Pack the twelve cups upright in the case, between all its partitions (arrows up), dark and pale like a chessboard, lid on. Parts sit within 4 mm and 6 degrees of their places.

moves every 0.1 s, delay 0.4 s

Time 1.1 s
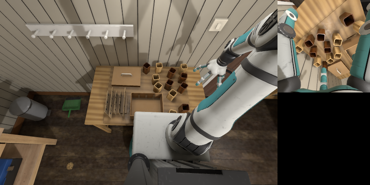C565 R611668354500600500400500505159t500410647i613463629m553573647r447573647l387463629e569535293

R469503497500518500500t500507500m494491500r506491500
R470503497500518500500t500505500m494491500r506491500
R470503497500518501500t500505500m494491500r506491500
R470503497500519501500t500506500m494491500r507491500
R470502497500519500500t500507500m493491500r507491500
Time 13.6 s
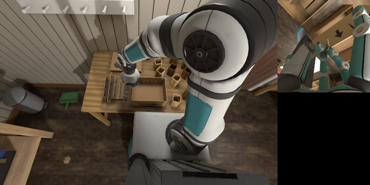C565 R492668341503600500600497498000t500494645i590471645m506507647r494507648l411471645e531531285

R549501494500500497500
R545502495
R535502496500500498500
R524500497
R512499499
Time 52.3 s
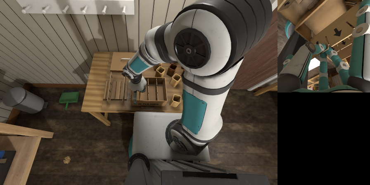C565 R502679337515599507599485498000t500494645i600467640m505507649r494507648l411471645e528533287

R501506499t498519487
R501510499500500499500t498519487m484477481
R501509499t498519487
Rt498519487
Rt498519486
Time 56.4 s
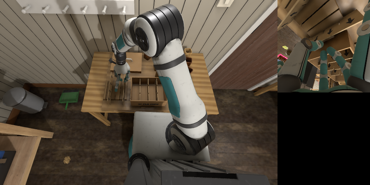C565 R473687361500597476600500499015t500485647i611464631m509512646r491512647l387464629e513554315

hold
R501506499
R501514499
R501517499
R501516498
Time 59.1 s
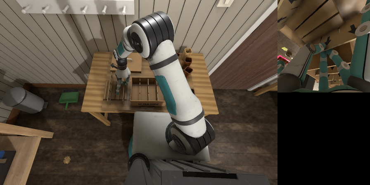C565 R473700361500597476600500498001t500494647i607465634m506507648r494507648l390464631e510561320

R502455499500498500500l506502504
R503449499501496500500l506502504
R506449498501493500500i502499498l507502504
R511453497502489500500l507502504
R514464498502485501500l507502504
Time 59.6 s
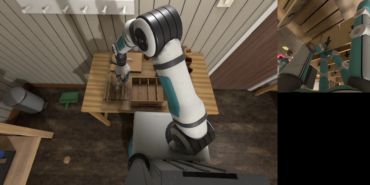C565 R473687361499597476600500498000t500494646i598468641m506507647r495507648l399467638e513555316

R515477497502483501500
R516489497503483500500
R516497497503483500500
R516501497502482500500m488485487l501501500
R516502497502482500500
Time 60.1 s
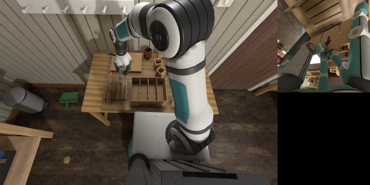C565 R478663361503598480598501519000t500494646i595469643m506507647r495507648l408470644e521542304

R516503497503483499500
R517503496502483499500
R516503496502482499500
R516503497502482499500r514481484
R516503497502482498500
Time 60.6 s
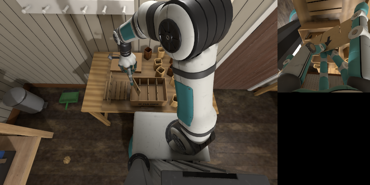C565 R486663360508599487586500551000t500495646i595469643m506508647r495507648l411471645e524539300

R516503496501483498500
R516503496501483498500
R516503497501482498500
R516503497501482498500
R516503497501483497500
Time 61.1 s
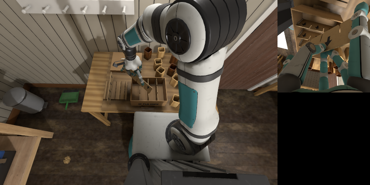C565 R495665359514599494564495577000t500495646i595469643m506508647r495507648l411471645e527536297

R516503497500483497500
R516503496500483497500
R516503497500483497500
R515503497500484496500t501519486m488486488
R513502497500486497500
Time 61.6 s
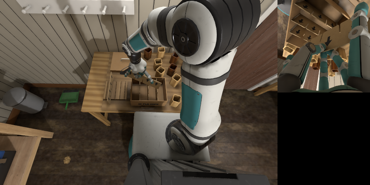C565 R504667358519598501534492594000t500495646i595469643m506508647r495507648l411471645e529535294

R510501497500490498500
R506500498500494498500
R503500499
hold
hold
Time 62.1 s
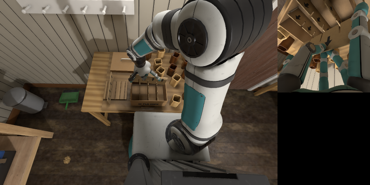C565 R511669357523597507505492600000t500495645i595469643m506508647r495507648l411471645e531534292

hold
R501505498501499500500
R500512498501499499500
R500517498501499498500
R500519499t501519486m488486489r514480483
R501522499
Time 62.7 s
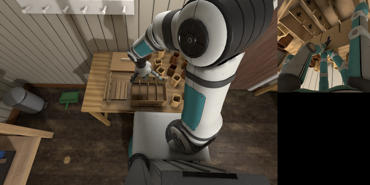C565 R512670357525597508501492600000t500495645i595469643m506508647r495508648l411471645e531534292

R502523499500500500500
R501521499t501519486
R501517500t501519486
R501510499t501519486
Rt501519486
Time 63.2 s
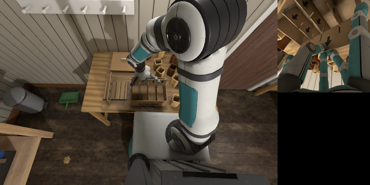C565 R512680356526596509499490600000t500495645i595469643m506508648r495507648l411471645e527537298

Rt501519486m488487489
Rt501519486r515480483
Rt501519486
R501502500501499500500t502519486
R501506499501498500500t502519486
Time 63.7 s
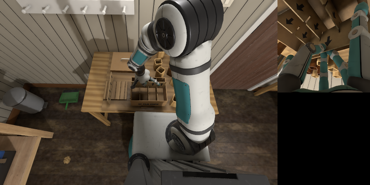C565 R512688356527596509499491600000t500495645i595469643m506508648r495508648l411471645e523541304

R501509499t502519486
R501509499t502519486r515479482
R501506499t502519486
Rt502519486
Rt502519486
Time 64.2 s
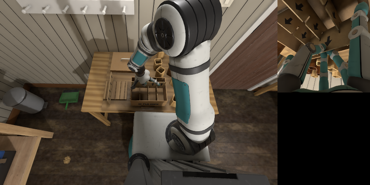C565 R512689356526596510498490599000t500495645i595469643m506508648r495508648l411471645e523542304

Rt502519486
Rt502519486
R501500499t502519486
R501505499t502519486
R501511499t502519487m488487490
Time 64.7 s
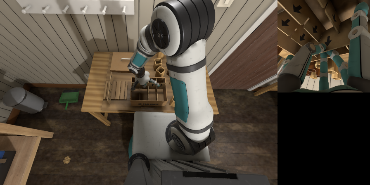C565 R512692356526596511497490599000t500495645i595469643m506508648r495508648l411471645e522543306

R501515499t502519487
R500515499t502519487
R501512499t502519486
R501508499t502519486
R501503499t502519486
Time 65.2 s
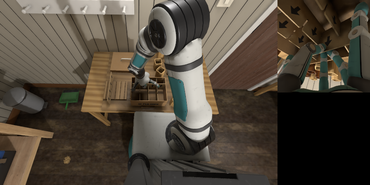C565 R512695356526596510497490599000t500495645i595469643m506508648r495508648l411471645e521545308

Rt502519486
Rt502519486
Rt502519486
Rt502515490i504499498m491491493r512484487
Rt501505497i501500499m497497498r504494496
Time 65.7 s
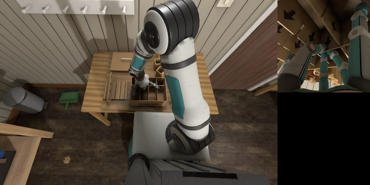C565 R512701356526596510497490599000t500495645i595469643m506508648r495508648l411471645e518548312

Rt500499500i499500500m500501500r499500500
R501498499
R501496499t500500499i500500501m500500499r500500499
R502490499t500500499i502500499m500500499r500500499
R504482499499500500500t500497500i504499498m501502499r499502499l496499498
R513473499495501500500t500493500i508497495m502503499r497504499l490496495
R518468499492500500500t500492500i511496492r498503499l487495492
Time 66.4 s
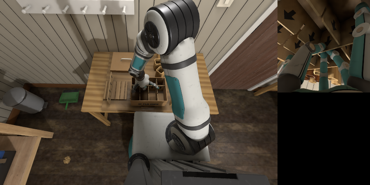C565 R512700356526596510497490599005t500493646i594469643m507510649r493509649l411471645e518548312

R503473499493494501500t500495501i507498495l487496492
R483481497496487502500i505499496l488496492
R473489496498483502500i505499496l491497493
R471495497499482502500m499500500l493498494
R472498497499482502500r500499500
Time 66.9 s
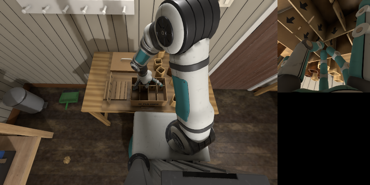C565 R517689356526596504498496600013t500487646i602466638m509512647r491512647l403468641e525542306

R473500497499483502500i504499496
R473501496499483502500i504499496
R472501496499483502500
R472500497499482502500i502499498
R472500497500482502500
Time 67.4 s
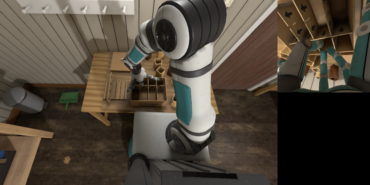C565 R503684355521597507467501595015t500485647i609465633m509513647r491513647l391465633e523540301

R473501496500483501500
R472501496500483501500i504499496
R472501496500482501500
R472500497501482501500
R473500497501483501500
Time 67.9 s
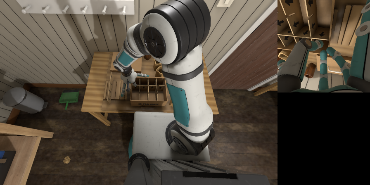C565 R487685354515598512438501578015t500485647i609465633m509513647r491512647l391465633e517541300

R473501496501483501500
R473501496501482500500
R472500497501482500500
R472500497501483500500
R473501497502483500500
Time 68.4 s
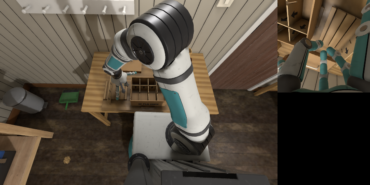C565 R471686352510598517415500553015t500485647i609465633m509513647r491512647l391465633e510544298

R474501496502483500500
R476500496502484500500
R481499498501488500500
R488500498501492500500
R495500499
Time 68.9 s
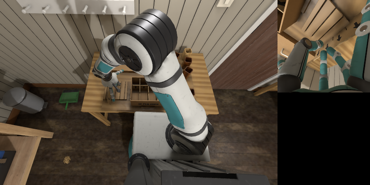C565 R455687351504598521402500521015t500485647i609465633m509513647r491512647l391465633e504547297

hold
hold
hold
R501509499
R501518499
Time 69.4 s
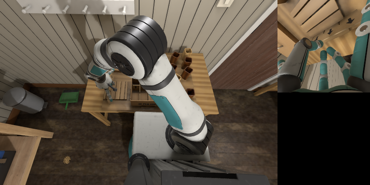C565 R445687350501597524400500501015t500485647i609465633m509513647r491512647l391465633e500549296

R501520499
R501518499
R502516499
R502512499
R501507499
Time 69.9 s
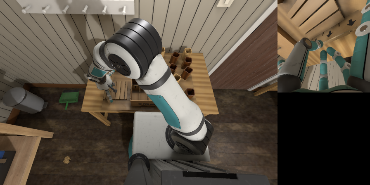C565 R445693350500597524400500502015t500485647i609465633m509513647r491512647l391465633e498551298

hold
hold
hold
Rt500504500m498496500r503497500
Rt500505500m497495500r504496500
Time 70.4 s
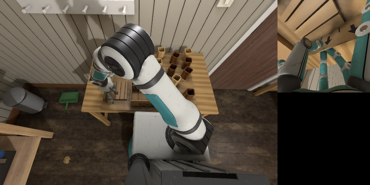C565 R445700350500597524400500502015t500485647i609465633m509513647r491512647l391465633e495556300

Rt500505500m497495500r504495500
Rt500505499m496494499r504495499
Rt500505500m495494501r505494501
Rt500501500
Rt500508495i502499498m493493493r506493493l498499498
Rt500516488i499500500m489487486r511487486l501500500
Rt500521484i496501503m486484482r514484482l504501503
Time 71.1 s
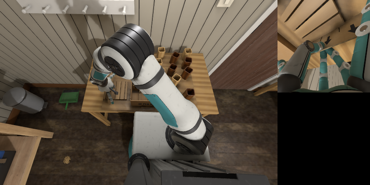C565 R445700350500597524400500502005t500490647i609465633m507508648r493508648l391465633e495556300

Rt500519487i495501504r513484485l505501504
R501494499i496501503m486483486r513483486l504501503
R501485499i498501501
R501475499i499501501l501501501
R502465499
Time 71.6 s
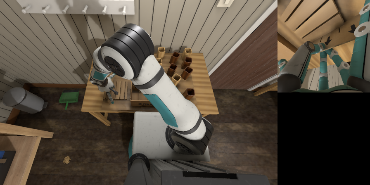C565 R445700350500597524400500502000t500493645i606466636m506506647r494506647l395466636e495556300

R504457499500501500500
R506452499500504500500
R512454498499508500500
R520460496498513501500
R525470496499516501500
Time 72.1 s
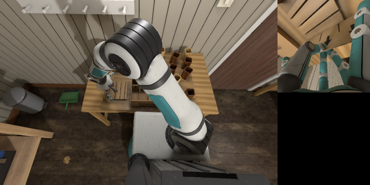C565 R446689350500597524400500502000t500494645i599468641m506507648r494507647l400468640e499550297

R526482496499517501500
R526492496499517501500
R526498496499517501500
R526500496499518500500
R526501496499518500500
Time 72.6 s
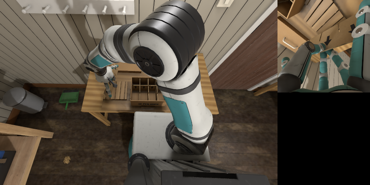C565 R454667349503597522402498520000t500494645i600468640m506507648r494507647l400468640e513538289

R526501496500517500500
R527502496500517500500
R527501496500517500500
R526501496500517500500
R526502496501517500500
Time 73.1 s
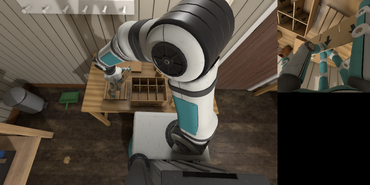C565 R468666347508598518415497552000t500494645i600468640m506507648r494507647l400468640e520535287

R526501496501517500500
R527501496501518500500
R527502496501518499500
R526501496501517499500
R526501496501517499500
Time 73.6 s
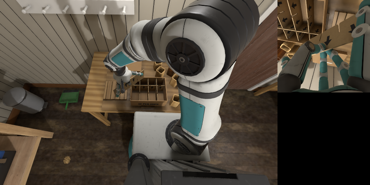C565 R482667345513598515436497577000t500494645i600468640m506507648r494507647l400468640e525533285

R526501496502517499500i499500500m485483485r514483486l501500500
R526501496502517499500
R526502496502517499500
R524502496502516499500i496501502l504501502
R521501496502513499500i494502503l506502503
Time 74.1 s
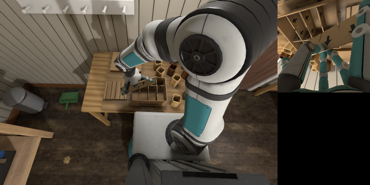C565 R497668343519598512466495594000t500494645i600468640m506507648r494507647l400468640e530531284

R515500497501509500500
R509500498501506500500i495502503l505502503
Ri495501502l505502503
hold
R501499500
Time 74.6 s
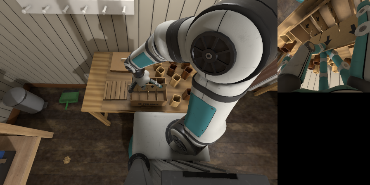C565 R510669341523597509496492600000t500494645i596469642m506507648r494507648l404469642e533530283

hold
hold
R501505498500499499500
R501512498501498499500
R501517498501498499500
R501520499501498500500
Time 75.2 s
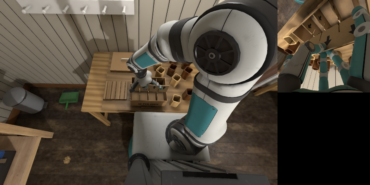C565 R512670341524597508501491600000t500494645i589471645m506507648r494507648l410471645e534530282

R501522499
R502523499
R502521499
R501517499
R500509499
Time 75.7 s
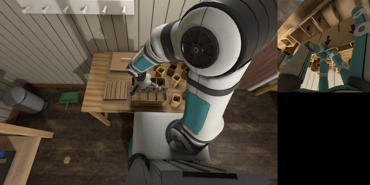C565 R512677341525596510498490599000t500494645i589471645m506507648r494507648l411471645e530532288

R501502499
R501499499
hold
hold
R501503500
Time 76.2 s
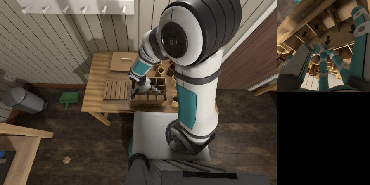C565 R512687340525596510498490599000t500494645i589471645m506507648r494507648l411471645e524537295

R501508500501500500500
R501510500
R501509499
hold
hold
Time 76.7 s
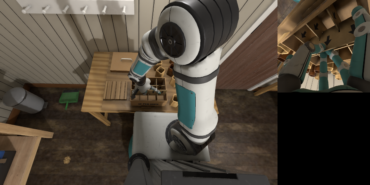C565 R512688341525596511498490599000t500494645i589471645m506507648r494507648l411471645e524537296

R501499499
hold
R501501499
R501506499
R501511499
R501514499
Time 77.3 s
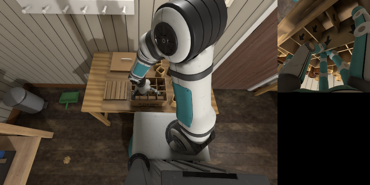C565 R512692341525596511498489599000t500494645i589471645m506507648r494507648l411471645e522539299

R500515499
R501512499
R501508499
R501504499
Rm484483484r515484485
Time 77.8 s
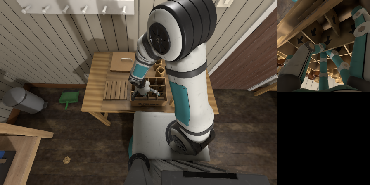C565 R512696341525596511498489599000t500494645i589471645m506507648r494507648l411471645e519542302

hold
hold
Rt500509495m492491493r508491494
R501498499t500499500m500499500r500500501
Rm500501500r500501500
